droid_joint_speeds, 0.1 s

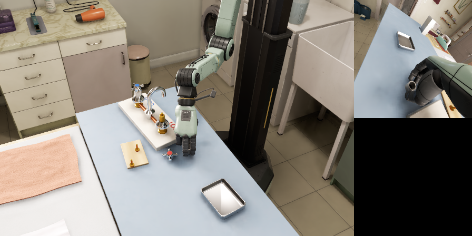R joints -35 15 88 13 -69 -22, 528 392 25, 0 0 -100, 55 83 0, 34, tips 20 28 149, 31 81 150, 8 82 150, -13 51 69. Torso joints 798. Base. Camera 1003 1190 957, -36 -67 -65, -88 47 0

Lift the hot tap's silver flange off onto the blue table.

[0.06, -0.02, 0.37, -0.12, -0.31, 0.24, 0.54, 0.000, -0.031, 0.000, 0.000, 0.030, 0.000, 0.000, 0.032, 0.000, 0.000, -0.001, 0.019, 0.000, 0.000, 0.000, 0.00]
